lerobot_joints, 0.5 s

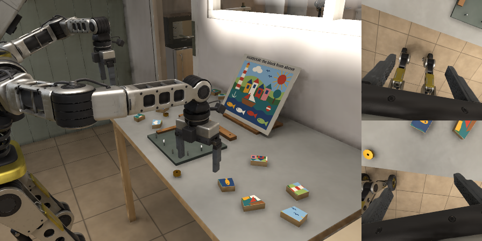R joints 104 75 -109 74 -85 85 -18, 432 -534 151, 0 0 -100, 27 -96 0, 110. L joints 107 19 -90 96 106 -93 78, 405 25 263, 0 0 -100, 0 -100 0, 89. Torso joints 431. Base. Camera 14 -1101 601, 49 76 -42, 83 -56 -5
{"right_j1.pos": 104.0, "right_j2.pos": 74.6, "right_j3.pos": -109.5, "right_j4.pos": 73.6, "right_j5.pos": -84.9, "right_j6.pos": 85.5, "right_j7.pos": -17.8, "right_grip.pos": 100, "left_j1.pos": 107.0, "left_j2.pos": 19.3, "left_j3.pos": -90.3, "left_j4.pos": 96.5, "left_j5.pos": 106.5, "left_j6.pos": -93.5, "left_j7.pos": 77.6, "left_grip.pos": 81, "t1.pos": 430.8, "forward.pos": 0.0, "left.pos": 0.0, "turn_left.pos": 0.0}

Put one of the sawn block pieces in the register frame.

{"right_j1.pos": 104.0, "right_j2.pos": 74.6, "right_j3.pos": -109.5, "right_j4.pos": 73.6, "right_j5.pos": -84.9, "right_j6.pos": 85.5, "right_j7.pos": -17.8, "right_grip.pos": 100, "left_j1.pos": 98.5, "left_j2.pos": 34.2, "left_j3.pos": -94.9, "left_j4.pos": 96.6, "left_j5.pos": 97.0, "left_j6.pos": -89.1, "left_j7.pos": 63.8, "left_grip.pos": 51, "t1.pos": 430.8, "forward.pos": 0.0, "left.pos": 0.0, "turn_left.pos": 0.0}
